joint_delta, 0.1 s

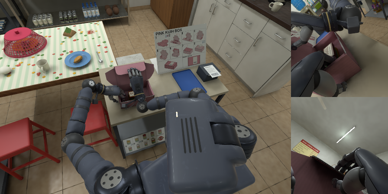R joints 67 14 -97 89 -54 -87 106, 654 14 946, 99 -2 -12, 12 0 99, 20, tips 16 30 124, 21 65 126, 3 65 125, -13 64 123, -28 61 110. L joints 59 30 -49 69 103 -82 -70, 580 115 803, -2 -23 -97, 12 97 -23, 22, tips 15 -29 124, 23 -66 125, 4 -66 125, -12 -66 121, -26 -67 110. Torso joints 567. Base. Camera 2 169 1596, 56 -23 -80, -34 -94 3

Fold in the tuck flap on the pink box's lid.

R524516537563581516434516t500494500i500510497m501510499r501509498l501510499 L500500500500500500500509t500505500i498495500m500496500r500496500l499495500 B500500500
